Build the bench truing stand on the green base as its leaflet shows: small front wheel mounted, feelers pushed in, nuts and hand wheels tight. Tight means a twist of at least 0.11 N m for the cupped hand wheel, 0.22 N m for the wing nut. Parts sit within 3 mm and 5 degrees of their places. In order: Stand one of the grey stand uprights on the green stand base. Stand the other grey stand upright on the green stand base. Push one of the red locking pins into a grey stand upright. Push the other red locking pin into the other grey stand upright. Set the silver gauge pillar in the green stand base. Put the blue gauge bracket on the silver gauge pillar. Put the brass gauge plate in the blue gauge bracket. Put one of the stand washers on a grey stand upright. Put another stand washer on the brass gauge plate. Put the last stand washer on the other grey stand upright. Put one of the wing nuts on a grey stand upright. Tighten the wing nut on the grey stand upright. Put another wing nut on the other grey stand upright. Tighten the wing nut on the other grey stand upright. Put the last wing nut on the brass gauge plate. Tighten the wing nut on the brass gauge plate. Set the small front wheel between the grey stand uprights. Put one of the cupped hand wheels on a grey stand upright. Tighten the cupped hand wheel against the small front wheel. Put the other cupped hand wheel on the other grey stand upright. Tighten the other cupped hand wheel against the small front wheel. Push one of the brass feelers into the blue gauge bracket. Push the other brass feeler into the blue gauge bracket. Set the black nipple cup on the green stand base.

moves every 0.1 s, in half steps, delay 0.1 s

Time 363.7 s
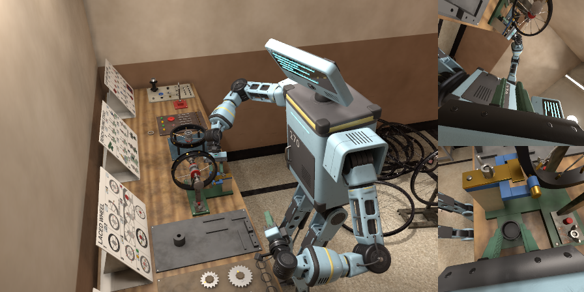C535 R489787581507578438403490477037e524710673 L537743479486495599460409490021e621753437

R490504492
R491504494
R493504497498498504500
R497504499
R496504498498496504500
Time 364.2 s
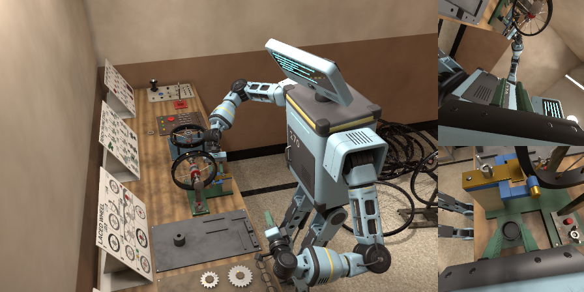C535 R488787581508578438404490475037e523710673 L537743479486495599460409490021e621753437

R496506498498496501500
hold
R499508498501498502500
R500508500
R501506502
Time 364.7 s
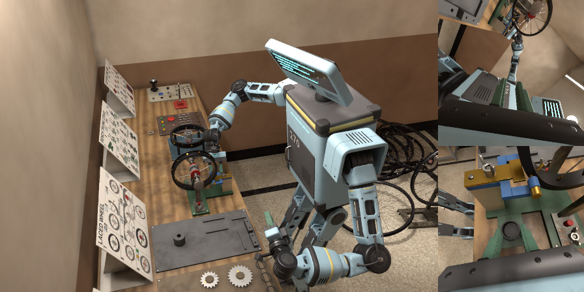C535 R488787581509578438404490473037e523711673 L537743479486495599460409490021e621753437

hold
R501508502
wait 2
R502508503
hold
R501508504
R499508506
R500508507
